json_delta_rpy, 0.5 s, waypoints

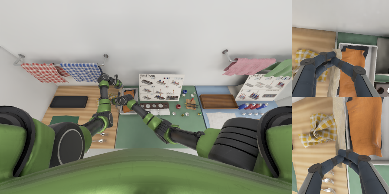R 452 264 128, 21 24 -95, 0 -97 -24, 0, tips 0 0 139, 12 2 144, -12 8 145. L 637 258 128, 29 -3 -96, 0 -100 4, 0, tips 0 -13 137, 12 -20 145, -12 -19 145. Base. Head 0 63. Camera 98 2 959, 46 0 -89, 0 -100 0

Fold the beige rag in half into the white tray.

{"right": {"position": {"x": -1.0, "y": -29.3, "z": -15.1}, "rotation": {"roll": -1.9, "pitch": 1.0, "yaw": 0.0}, "thumb": {"thumb_x": 0.0, "thumb_y": 14.3, "thumb_z": -9.0}, "index": {"index_x": 0.0, "index_y": -14.7, "index_z": -8.0}, "middle": {"middle_x": 0.0, "middle_y": -17.2, "middle_z": -8.5}}, "left": {"position": {"x": 1.3, "y": -34.4, "z": -15.9}, "rotation": {"roll": 1.4, "pitch": 1.6, "yaw": 0.1}, "thumb": {"thumb_x": 0.0, "thumb_y": -9.8, "thumb_z": -7.1}, "index": {"index_x": 0.0, "index_y": 15.2, "index_z": -5.8}, "middle": {"middle_x": 0.0, "middle_y": 14.7, "middle_z": -5.3}}}
